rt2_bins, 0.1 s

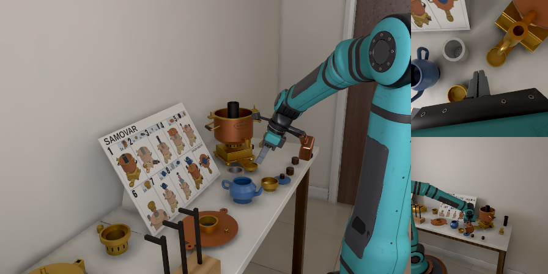R 498 -246 71, 38 19 -91, 44 -90 0, 1. Camera -110 721 564, 63 -70 -33, -76 -65 -4

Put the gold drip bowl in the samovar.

0 127 128 128 129 129 128 160
